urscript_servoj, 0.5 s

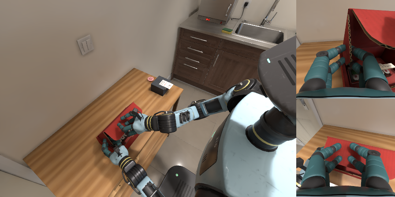R joints 28 10 -60 123 -15 -85 137, 471 54 218, 84 26 -48, 29 -96 0, 18, tips 18 -17 131, 19 17 131, -19 13 130, -19 -17 131. L joints -20 3 -12 116 -5 -12 95, 518 139 121, 97 -20 -11, -20 -98 2, 0, tips 18 7 131, 19 -6 130, -19 -7 130, -19 6 130. Torso joints 721. Base. Camera 194 278 789, 36 -55 -75, -83 -56 2
servoj([0.4893, 0.1692, -1.0486, 2.1422, -0.2572, -1.4820, 2.3839]) # right
rq_move(214) # right
set_thumb([0.018, -0.017, 0.131]) # right
set_index([0.019, 0.017, 0.131]) # right
set_middle([-0.019, 0.013, 0.130]) # right
set_ring([-0.019, -0.017, 0.131]) # right
servoj([-0.3445, 0.0605, -0.2077, 2.0265, -0.0842, -0.2178, 1.6574]) # left
rq_move(255) # left
set_thumb([0.018, 0.007, 0.131]) # left
set_index([0.019, -0.006, 0.130]) # left
set_middle([-0.019, -0.007, 0.130]) # left
set_ring([-0.019, 0.006, 0.130]) # left
set_torso([0.721])
set_base([0.000, 0.000, 0.0000])

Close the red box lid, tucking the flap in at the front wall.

servoj([0.4894, 0.1710, -1.0167, 2.1709, -0.2119, -1.5295, 2.3547]) # right
set_middle([-0.019, 0.021, 0.132]) # right
set_ring([-0.019, -0.016, 0.130]) # right
servoj([-0.3433, 0.0597, -0.2082, 2.0281, -0.0828, -0.2229, 1.6586]) # left
set_thumb([0.019, -0.014, 0.118]) # left
set_index([0.019, 0.019, 0.115]) # left
set_middle([-0.019, 0.020, 0.114]) # left
set_ring([-0.019, -0.023, 0.110]) # left
set_base([0.000, 0.000, -0.0002])
